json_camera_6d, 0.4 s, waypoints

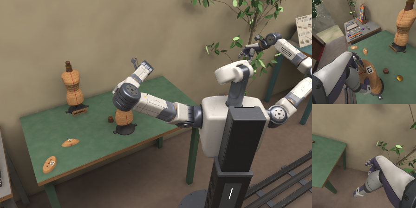R 572 -284 1701, -36 82 45, -34 -57 75, 64, tips 15 -7 125, 15 101 125, 6 44 74, -10 40 66, -21 39 60. L -190 -51 1509, -18 60 78, 87 -27 41, 33, tips 16 -14 110, 16 -80 111, 6 -45 63, -10 -42 56, -22 -42 51. Base. Camera 1889, 1 -81 -59
{"right": {"position": [0.572, -0.284, 1.701], "rotation": [-0.871, -0.116, -0.477, -0.337, -0.566, 0.752], "gripper": 0.064, "thumb": [0.015, -0.007, 0.125], "index": [0.015, 0.101, 0.125], "middle": [0.006, 0.044, 0.074], "ring": [-0.010, 0.040, 0.066], "little": [-0.021, 0.039, 0.060]}, "left": {"position": [-0.190, -0.051, 1.509], "rotation": [-0.462, -0.749, 0.475, 0.868, -0.273, 0.414], "gripper": 0.033, "thumb": [0.016, -0.014, 0.110], "index": [0.016, -0.080, 0.111], "middle": [0.006, -0.045, 0.063], "ring": [-0.010, -0.042, 0.056], "little": [-0.022, -0.042, 0.051]}, "base": [0.000, 0.000, 0.000]}

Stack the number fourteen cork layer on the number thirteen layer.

{"right": {"position": [0.572, -0.284, 1.701], "rotation": [-0.870, -0.121, -0.479, -0.335, -0.567, 0.752], "gripper": 0.064, "thumb": [0.015, -0.007, 0.125], "index": [0.015, 0.101, 0.125], "middle": [0.006, 0.044, 0.074], "ring": [-0.010, 0.040, 0.066], "little": [-0.021, 0.039, 0.060]}, "left": {"position": [-0.180, -0.063, 1.482], "rotation": [-0.462, -0.749, 0.475, 0.868, -0.273, 0.414], "gripper": 0.034, "thumb": [0.015, -0.013, 0.111], "index": [0.015, -0.081, 0.112], "middle": [0.006, -0.043, 0.069], "ring": [-0.010, -0.040, 0.061], "little": [-0.021, -0.040, 0.054]}, "base": [0.000, 0.000, 0.000]}
